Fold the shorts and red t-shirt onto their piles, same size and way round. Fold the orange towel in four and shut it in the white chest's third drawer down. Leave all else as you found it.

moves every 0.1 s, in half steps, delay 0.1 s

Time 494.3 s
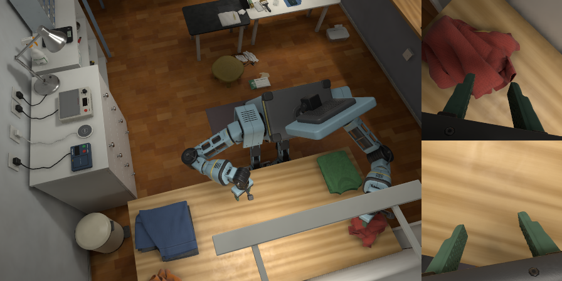C564 R544883352511598486423500436068e476859394 L701877317528592472431499428045e722850396

L482528480491470495500
L482526480491472495495
L483524482490474496500
L484524483490474496497e470504484
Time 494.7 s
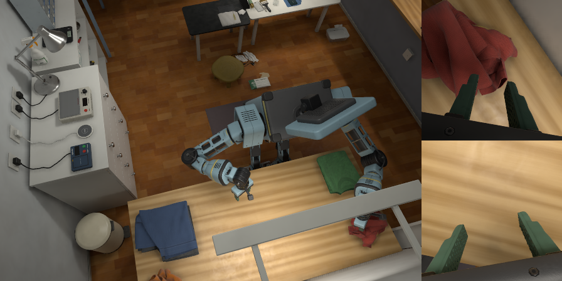C564 R544883352511598486423500436068e476859394 L697883312538589474449497414036e714853391

L486522484491476495500
L488518485493480496497
L488516488495482497500
L491512492495486497500
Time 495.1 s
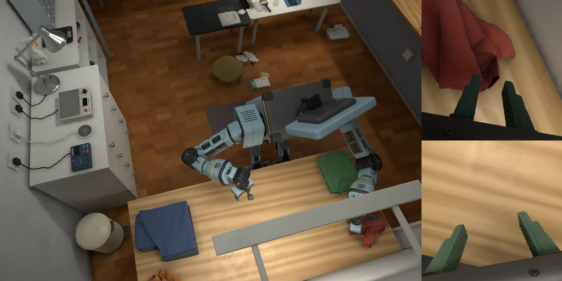C564 R544883352511598486423500436068e476858395 L694888309545586476465493407030e707854388

hold
hold
hold
L507510497
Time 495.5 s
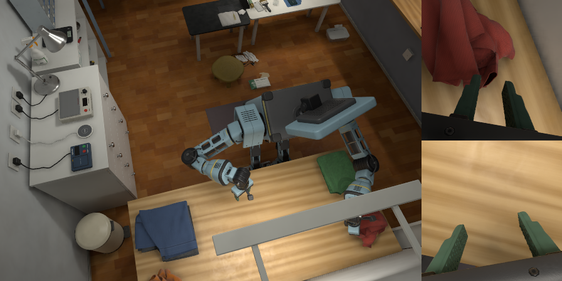C564 R544883352511598486423500436068e476858395 L693890308547585477471491405030e704854386

L510520495
L516530493
L517532492
L519532493
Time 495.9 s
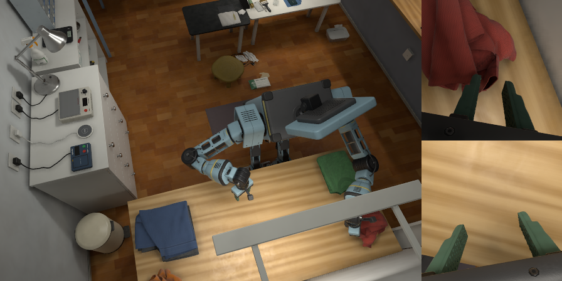C564 R544883352511598486423500436068e476858395 L695893307547585477470491405030e704856387

L516532493
L516530493
L513524494500502500500
L507512497
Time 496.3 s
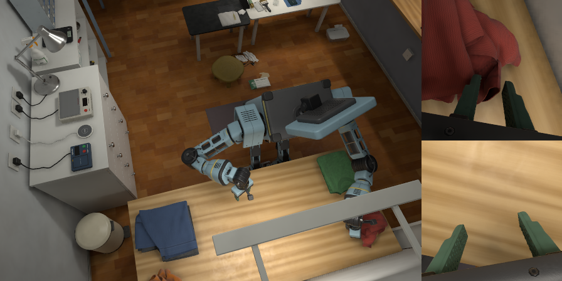C564 R544883352511598486423500436068e476858395 L698900305547585477470491405030e704858388

hold
hold
L500500500
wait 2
L500500500500500500470
hold
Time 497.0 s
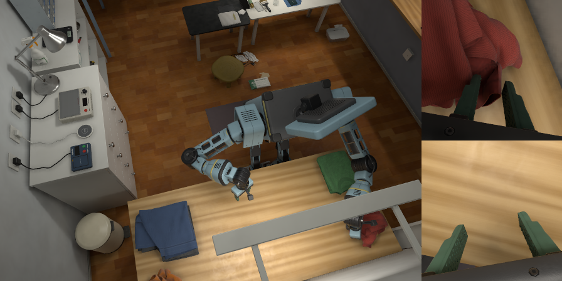C564 R544883352511598486423500436068e476858395 L699902305547585477470491405030e704859388

hold
hold
hold
hold
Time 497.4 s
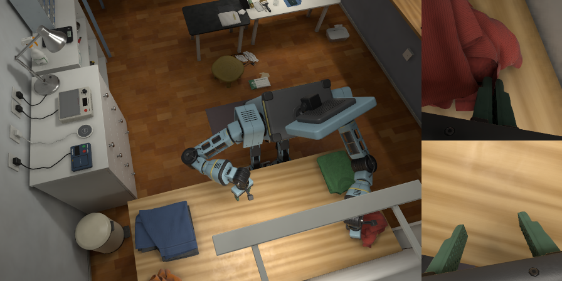C564 R544883352511598486423500436068e476858395 L699902305547585477470491405002e704859388

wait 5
L496486500500504500500
L491472499501506498500
L488462500499508497500
L486460501499510497500
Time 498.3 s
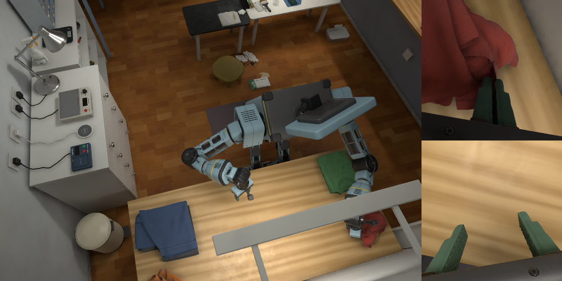C564 R544883352511598486423500436068e476858395 L698898305547585476467492406002e705858388

L487456502500512496500e513480498
L485454502499512494500e512476496
L483450501499512494500
L483448501500512496500
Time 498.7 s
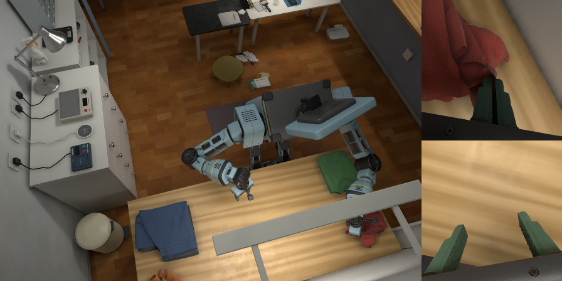C564 R544883352511598486423500436068e476859395 L695888305548583471459492409002e707854387

L480444502500514496500
L479444504499514494500
L477440502498516496500
L477440502499516494500
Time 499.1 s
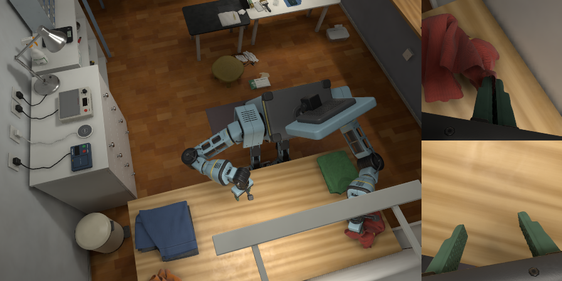C564 R544883352511598486423500436068e476859395 L690876306547581465449493414002e708849386

L475436503499516494500
L472436504499516494500e500466493
L472434504499518494500e501464494
L472434504497520493500e501464494
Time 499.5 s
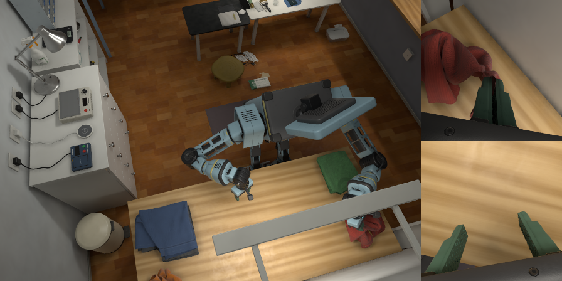C564 R544883352511598486423500436068e476858395 L685862306546579458439494421002e708843385

L470432503494524494500
L467430503493530493500
L467430503491532492500
L465430504491530492500
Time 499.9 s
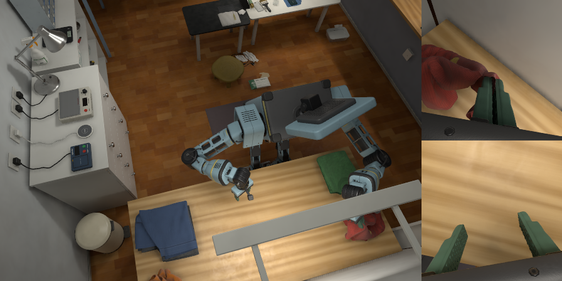C564 R544883352511598486423500436068e476859394 L678848307540574447424494435002e709836384

L464428506490530494500
L462430505491532495500
L462430505493532493500e505464503
L460428508491532492500e505462503
